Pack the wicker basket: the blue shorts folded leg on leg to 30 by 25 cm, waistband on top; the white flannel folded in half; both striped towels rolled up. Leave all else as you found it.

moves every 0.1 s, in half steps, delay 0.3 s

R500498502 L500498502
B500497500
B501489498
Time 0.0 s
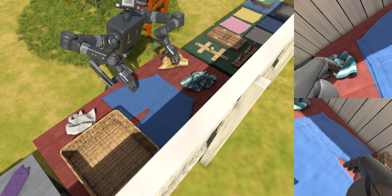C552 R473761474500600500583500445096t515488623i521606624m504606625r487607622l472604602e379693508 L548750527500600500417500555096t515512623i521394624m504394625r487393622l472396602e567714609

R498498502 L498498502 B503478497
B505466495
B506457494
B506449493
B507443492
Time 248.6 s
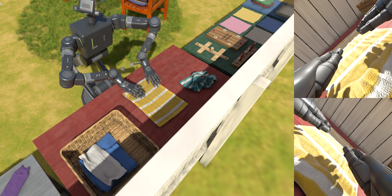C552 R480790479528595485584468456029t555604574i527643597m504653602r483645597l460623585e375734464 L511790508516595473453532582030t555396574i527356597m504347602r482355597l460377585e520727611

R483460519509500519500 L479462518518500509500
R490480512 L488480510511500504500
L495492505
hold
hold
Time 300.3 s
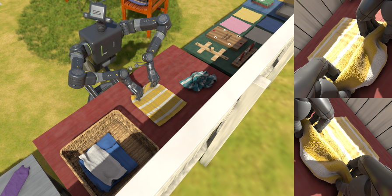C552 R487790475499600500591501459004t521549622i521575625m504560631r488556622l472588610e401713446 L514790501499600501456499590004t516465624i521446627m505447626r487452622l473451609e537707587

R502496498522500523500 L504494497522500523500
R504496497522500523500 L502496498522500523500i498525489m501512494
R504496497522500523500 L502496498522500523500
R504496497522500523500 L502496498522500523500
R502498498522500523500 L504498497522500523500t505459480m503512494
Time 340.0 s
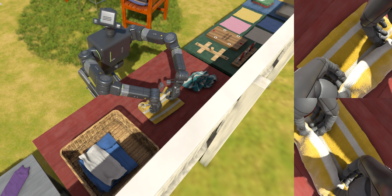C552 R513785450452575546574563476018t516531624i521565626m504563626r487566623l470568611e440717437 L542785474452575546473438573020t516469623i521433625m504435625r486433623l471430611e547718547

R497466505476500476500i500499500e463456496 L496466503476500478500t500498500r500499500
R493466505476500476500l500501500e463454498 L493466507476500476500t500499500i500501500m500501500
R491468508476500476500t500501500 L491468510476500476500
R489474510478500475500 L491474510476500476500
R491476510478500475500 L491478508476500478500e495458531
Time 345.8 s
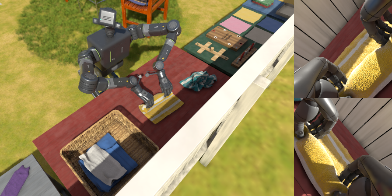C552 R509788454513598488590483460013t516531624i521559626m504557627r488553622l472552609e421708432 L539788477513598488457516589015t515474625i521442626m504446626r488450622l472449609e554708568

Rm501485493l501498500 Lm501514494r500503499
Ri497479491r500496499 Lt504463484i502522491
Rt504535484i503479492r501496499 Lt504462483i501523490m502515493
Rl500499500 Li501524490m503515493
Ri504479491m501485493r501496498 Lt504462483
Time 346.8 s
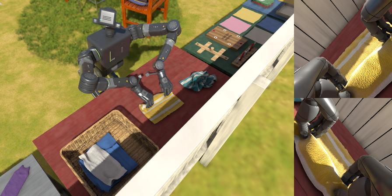C552 R509788454513598488590483461008t515533624i516557625m501555627r486551623l473549609e421708432 L539788477513598487457517589007t516469625i520446626m503448627r487451622l472451609e554708568

R505464495517502517500t504538482e495480507 L505468495517500517500t503460481e496484501
R507464495519500519500t502539482i499478490m499484493r501497499 L507466495519500519500
R507470495520500521500t501540481m498484492 L507470495522500521500i498524489m504513493
R507476493522500521500i498478490 L507474493522500521500
R507482493522500521500t502541481 L507482493522498521500t503459481
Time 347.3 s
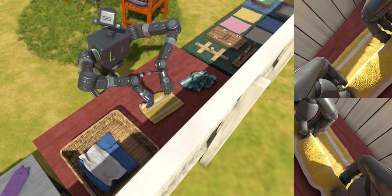C552 R509784453502600497591497459008t519531625i522555626m507554627r486549622l473549609e420703433 L540784477503600497456504590005t517469625i521447626m501450627r487452622l472451609e552703568

R509488492522500521500 L507488491520500521500
R511496490522500523500 L511496490522500521500
R514502487522500523500t501542480 L514502487522500523500i497523489
R516506485522500521500 L516506485522500521500t503458480
R516508485520500521500 L516508485520500521500
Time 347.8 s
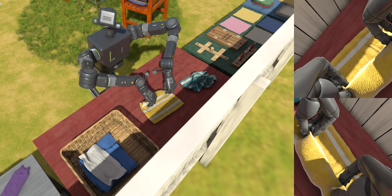C552 R510779452487598512590517460008t519530625i522553626m508552627r487548622l473549609e422701434 L541779475488598512457483589004t517469625i521449626m502451626r488453622l472451609e551702565

R516508485520500521500 L515508483520500521500t503458480
R516510485520500521500m497486493e548534510 L516510485522500521500
R516512485522500521500e551534514 L516512485522500521500
R516512485522500521500 L514514486522500521500
R516514485520500521500t501543480i497479490m501486493 L514516486520500521500i496522489
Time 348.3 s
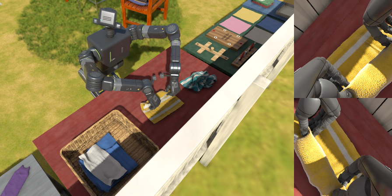C552 R514781449470591529585539465007t519530626i522553626m508552626r487548622l473549609e430708435 L544781472471591529462461584004t517469625i522449626m502451626r488453621l472451609e550710557

R514518486520500521500 L514518486519500519500
R512518488517500519500 L514516487517500517500
R509514490513500514500m501486493 L509512492514500514500
R505508495508500509500i498478490 L504508497510500509500
Rt502544479
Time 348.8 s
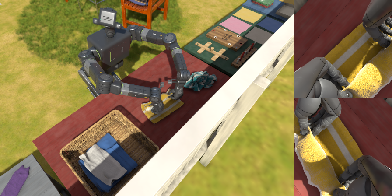C552 R517784446455578543577558474007t519530626i521553626m504551626r487548622l473549609e443717439 L548784469456579543471442576003t517469626i522450626m502452626r488453621l472451609e545720543

L498500502
hold
hold
hold
hold
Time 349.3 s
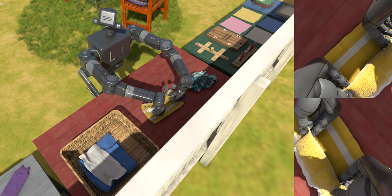C552 R519786445450572548573565478006t519530626i521553626m505551627r487547622l473549609e449722442 L549786468450572548475435571003t517469626i522450625m502452626r488453621l472451609e539726535

hold
L497496505
hold
L499496504
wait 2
R500494500 L500492502498500500500
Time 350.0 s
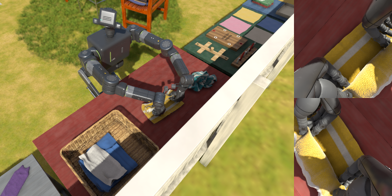C552 R519786444450572548573565478006t519530626i521553626m505551627r487547622l473549609e449722442 L549786468451572548475435572003t517469626i522450625m502452626r488453621l472451609e540726535

R502486498497500496500t500533486i499487494m500495495r500506501l498507502 L504486499495500497500t502468487i498512495m502503497r499495501l498494501
R505476495490500491500t497509496i500508500m499513499r499517501l497520502 L507476495490500491500t499492496i499491500m501488500r498484502l498481502
R505470493485500484500t496487499i500519500m499523500r498531501l499528501 L505472495486500486500t498513499i500474500m501472500r499472501l499472501
R505468495481500481500t496480500i500520500m500524499r500522500l501521499 L503468495481500481500t498520500i499476500m501471501r501478500l502477499e524456536
R504468497478500477500t497479499i501521497m500519498r502510498e465458486 L504466499478500477500t499522500i498478498m502480499r502489499
R500468500476500478500t499491500i500511499m500508499r502505498l502507499 L500466502478500475500t500509500i499491499m501493499r501492499l502494498
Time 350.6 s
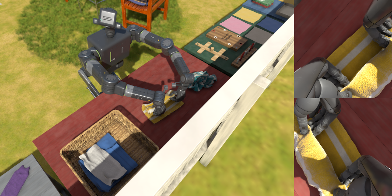C552 R520783443453576545575561475013t518532625i520560627m504560626r486559623l470562611e448720442 L550784467453576546473439574009t516467624i522444627m503443626r486442623l470438611e540724536

R494466503476500476500t500499500i500504500m500501500 L497466505476500476500t500501500m500500499l501497499
R493466507476500476500r500504500 L493468507476500476500t500498500
R491468510478500475500i500498500 L493468507476500476500i500501501m500501500
R491472510478500475500 L491472510476500478500
R489478508478500477500t500501500 L491476510476500478500i500501500
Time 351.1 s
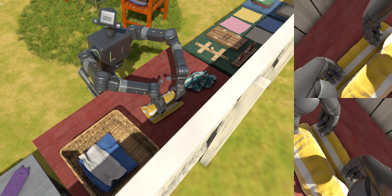C552 R521777442469590530585541466053t514513625i521581626m504580625r488579621l473582610e438710438 L551777466469590530463459583052t515487625i521420625m504420625r487421622l473419609e546712548

R489484510476500478500e466462502 L490486512476500478500e500458536
R489490510476500476500e472464505 L489490510476500476500e497458533
R488496512476500476500 L488496512478500475500e499470529
R486498514478500477500e473490496 L486498514478500475500e505484530
R485502517478500477500e474508488 L485500517478500477500e511502531
